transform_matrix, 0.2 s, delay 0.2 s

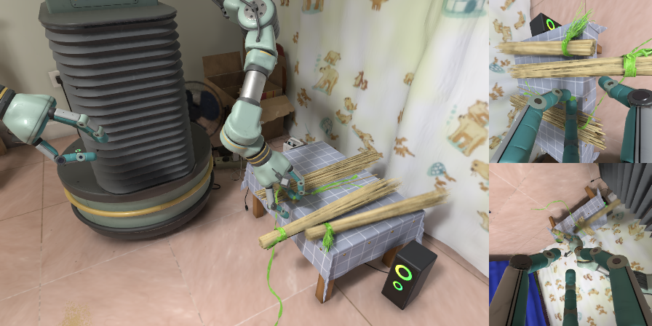R 449 -120 529, 13 76 -64, -40 63 67, 36, tips 0 -26 147, 22 13 147, -22 13 147. L 577 294 317, 24 52 -82, 45 -81 -38, 34, tips 0 56 146, 8 -3 146, -9 -3 147. Camera 1063 -102 834, -74 38 -56, 47 88 -2
right matrix: -0.908 -0.398 0.132 0.449 -0.167 0.631 0.757 -0.120 -0.384 0.666 -0.639 0.529; gripper: 0.036; thumb: 0.000 -0.026 0.147; index: 0.022 0.013 0.147; middle: -0.022 0.013 0.147
left matrix: 0.862 0.445 0.243 0.577 0.270 -0.809 0.522 0.294 0.429 -0.384 -0.817 0.317; gripper: 0.034; thumb: 0.000 0.056 0.146; index: 0.008 -0.003 0.146; middle: -0.009 -0.003 0.147

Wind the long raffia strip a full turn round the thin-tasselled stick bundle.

right matrix: -0.908 -0.398 0.132 0.449 -0.167 0.632 0.757 -0.120 -0.384 0.666 -0.640 0.529; index: 0.023 0.013 0.147; middle: -0.023 0.013 0.147
left matrix: 0.617 0.765 0.187 0.582 0.661 -0.632 0.404 0.323 0.427 -0.125 -0.896 0.329; gripper: 0.019; index: 0.004 -0.003 0.144; middle: -0.003 -0.002 0.144
